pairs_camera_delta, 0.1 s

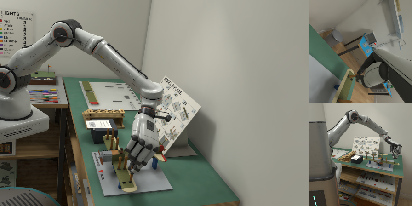R -78 236 1155, -50 86 11, 34 31 -89, 0, tips 22 55 176, 23 76 178, 9 64 89, -15 61 79, -31 60 72. Base. Camera 793, 16 -91 -38

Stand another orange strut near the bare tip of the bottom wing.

position x=+1 y=+2 z=+1 rotation rx=+0.2 ry=+0.1 rz=-0.2 thumb thumb_x=+3 thumb_y=+17 thumb_z=-6 index index_x=+3 index_y=-17 index_z=-6 middle middle_x=+0 middle_y=+0 middle_z=+0 ring ring_x=+0 ring_y=+0 ring_z=-1 little little_x=+1 little_y=+0 little_z=+0 | base forward=+0 left=+0 turn_left=+0.0
